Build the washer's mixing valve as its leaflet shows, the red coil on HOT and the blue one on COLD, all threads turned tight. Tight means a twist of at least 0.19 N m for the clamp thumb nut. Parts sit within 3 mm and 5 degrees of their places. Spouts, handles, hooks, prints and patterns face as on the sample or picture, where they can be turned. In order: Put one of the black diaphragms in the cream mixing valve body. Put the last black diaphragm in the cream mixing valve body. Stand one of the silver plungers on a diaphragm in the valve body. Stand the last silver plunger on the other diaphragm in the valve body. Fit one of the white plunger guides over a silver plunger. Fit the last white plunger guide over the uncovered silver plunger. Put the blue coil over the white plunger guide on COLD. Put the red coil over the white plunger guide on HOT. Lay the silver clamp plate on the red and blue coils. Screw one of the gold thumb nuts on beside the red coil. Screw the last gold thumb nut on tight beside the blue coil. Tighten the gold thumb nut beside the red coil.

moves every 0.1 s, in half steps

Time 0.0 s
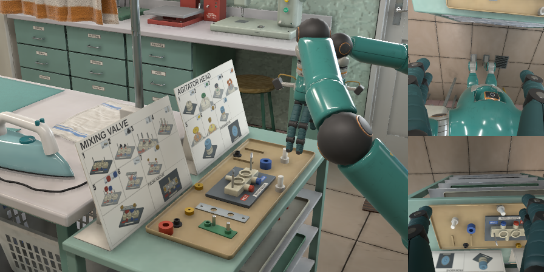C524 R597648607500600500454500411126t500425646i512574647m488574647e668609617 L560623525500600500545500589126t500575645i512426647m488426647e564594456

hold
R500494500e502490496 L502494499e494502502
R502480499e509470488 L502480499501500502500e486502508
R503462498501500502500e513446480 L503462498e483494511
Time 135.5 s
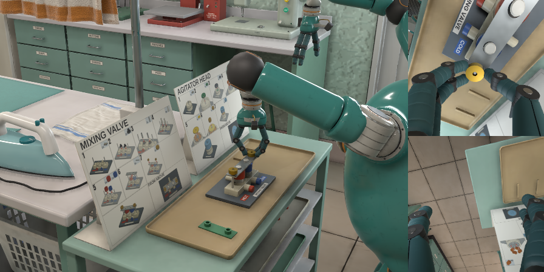C524 R594621699500600500439500420126t500425646i512574647m488574647e666579688 L539677616503600499400503509021t500519645i512481646m488482647e527591547

L500500500498604500500t500483492i500513495m500513495
L500500500500610502500t500488495i500509497m500510496
L500498500500610502500t500487495i500509497m500510496e496512502
L502498500500612502500t500485494i500510496m500512495
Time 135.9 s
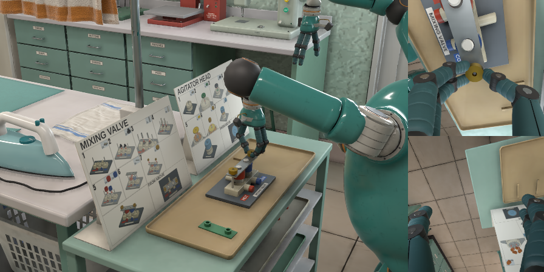C524 R594621699500600500439500420126t500425646i512574647m488574647e666579688 L539677616502600497430503571016t500517644i512484646m488484646e526595548

L500498498500612500500t500482492i500512495m500514494
L500498498500610500500t500480491i500514495m500515494e496510498
L500498498500610502500t500483492i500511496m500513495
L500498498500610502500t500481491i500513495m500515494
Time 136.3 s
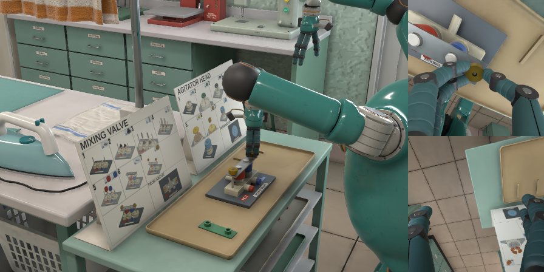C524 R594621699500600500439500420126t500425646i512574647m488574647e666579688 L540677616499600497514503599016t500517644i512484645m488484646e525597548

L498498498498612502500t500479490i500514494m500516493
L498498498498612502500t500478489i500515494m500517493e496506494
L498498498500610500500
L496498498500610500500m500516493
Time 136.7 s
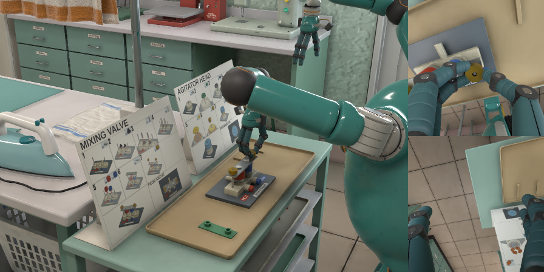C524 R594621699500600500439500420126t500425646i512574647m488574647e666579688 L540677616497600499576503565015t500516644i512484645m488484646e523600547

L496498498500610502500e496508490
L496498498500612502500
L496498498500610502500
L494498498500612502500e496508488
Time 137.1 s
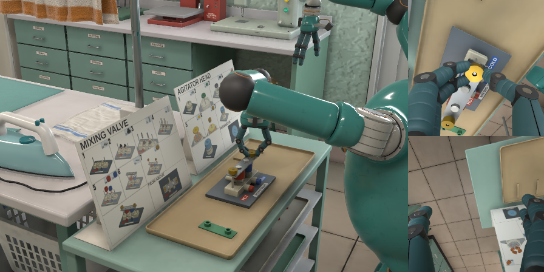C524 R594621699500600500439500420126t500425646i512574647m488574647e666579688 L540677616497600502598503479015t500516644i512484645m488484645e522603544

L494498498500612502500
L494498500500610500500
L494498500500606500500
L494498500500592502500e500504498
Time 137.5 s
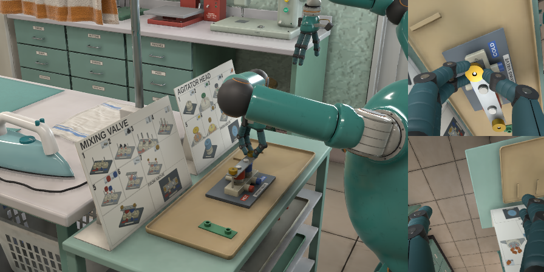C524 R594621699500600500439500420126t500425646i512574647m488574647e666579688 L540677615500600503553503415015t500516644i512484645m488484645e521605542

L496498502500572502500
L496498502500542502500
hold
hold
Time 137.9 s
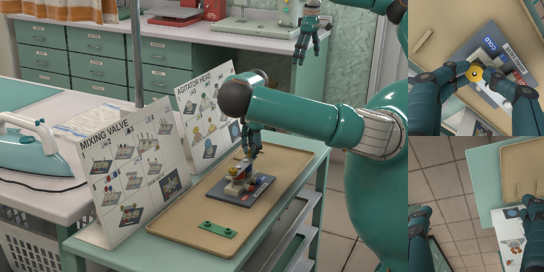C524 R594621699500600500439500420126t500425646i512574647m488574647e666579687 L540677615500600503530503405015t500516644i512484645m488484645e521606542

hold
L498498502500496500500t500489495i500508497m500508497
L500498500498490500500t500499500i500501500m500501500
L500498500498480500500t500501500i500499500m500499500
L500498502500464500500t500503500i500497500m500498500
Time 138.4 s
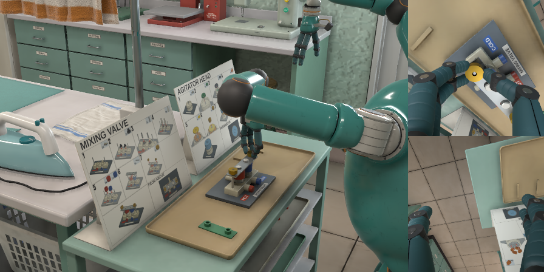C524 R594621699500600500439500420126t500425646i512574647m488574647e666579687 L540677615500600502536502407018t500518645i512483646m488483646e521605543

L502498502500434500500t500503500i500496500m500497500
L502498500500408500500i500497500e504486504
L502500500500390498500
L502500502502384498500
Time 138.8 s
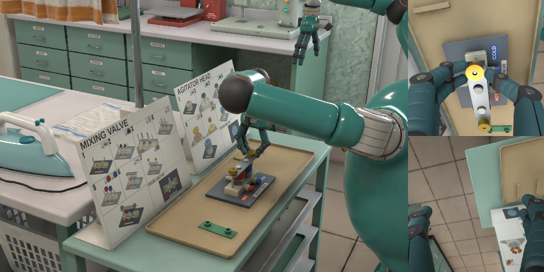C524 R594621699500600500439500420126t500425646i512574647m488574647e666578687 L540677616499600501583502445024t500521645i512479646m488480646e522603544

L502500502502382500500t500502500i500499500m500498500e504488506
L500500502500382500500i500498500m500498500
L500500502500382498500t500503501i500498501m500498501e506484510
L500500502500384500500
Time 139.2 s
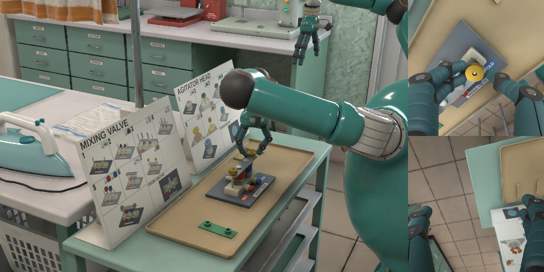C524 R594621699500600500439500420126t500425646i512574647m488574647e666579688 L540677616498600500596502529028t500523645i512478646m488478646e523601545

L500498504502384500500m500499500
L498500502502382500500m500499500e506486506
L498500502500384498500
L498500502500382498500
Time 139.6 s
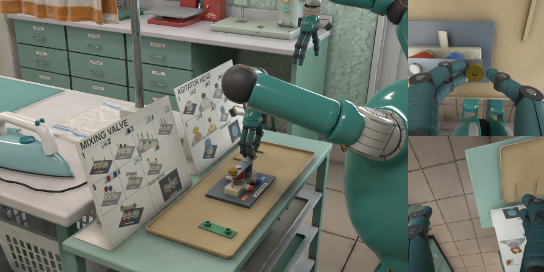C524 R594621699500600500439500420126t500425646i512574647m488574647e666579688 L540677616498600499550502586030t500524646i512477647m488477647e524598547

L498500500500382500500e506484504
L498500500500384500500
L500498500500382500500
L498498500502382500500e508482500
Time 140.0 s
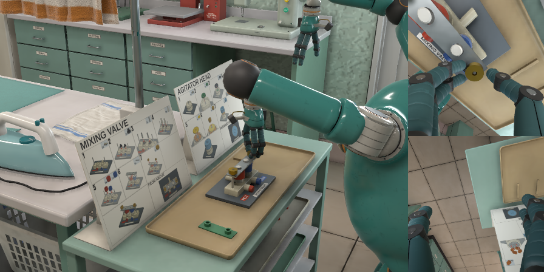C524 R594621699500600500439500420126t500425646i512574647m488574647e666579688 L540677617500600498457502590030t500524646i512477647m488477647e525595548

L498500498502382500500
L498500498500384498500
L500502498500382498500
L500500498500386500500e510478500
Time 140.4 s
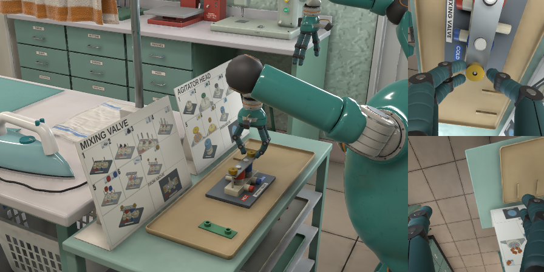C524 R594621699500600500439500420126t500425646i512574647m488574647e666579688 L539677616502600499403502525030t500524646i512477647m488477647e527592547

L500500498500404500500
L500502498500426500500
L500502498500458500500
L500500500
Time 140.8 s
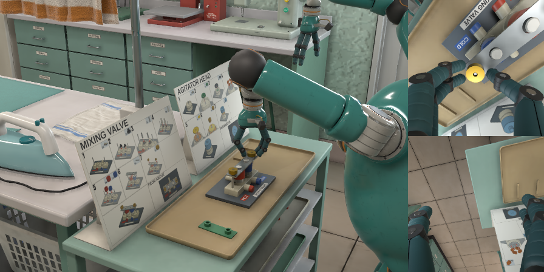C524 R594621699500600500439500420126t500425646i512574647m488574647e666578687 L539677616502600500404501471030t500524646i512477647m488477647e528589548

hold
hold
L500500500500504498500t500495500i500504500m500505500
L498498500500514496500i500505500
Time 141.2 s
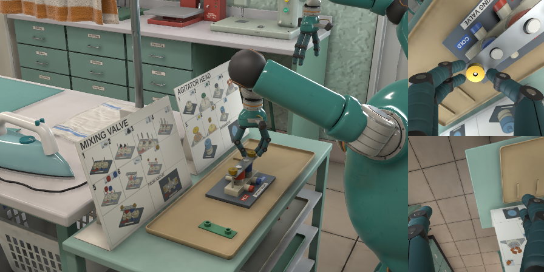C524 R594621699500600500439500420126t500425646i512574647m488574647e666578687 L539677616502600500404502471029t500523646i512478647m488478647e528589547

L498498500500542498500t500494500i500505500m500505500
L500500500500574500500t500498499i500502499m500502499
L500500502500596500500t500495498i500503499m500504499
L500500502500604500500t500492497i500505498m500506498e496512504
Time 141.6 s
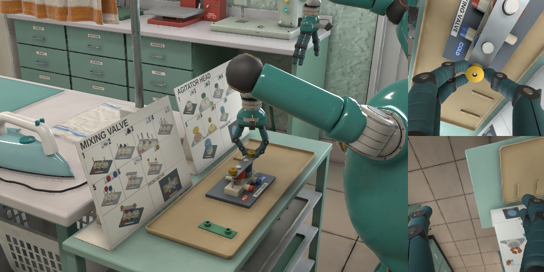C524 R594621699500600500439500420126t500425646i512574647m488574647e666578687 L539677616503600499400503509021t500520646i512482646m488482647e526592547

L500500502500610502500t500491497i500506498
L502500502500610502500i500506498m500506498
L502500500498612500500
L502500500498610500500
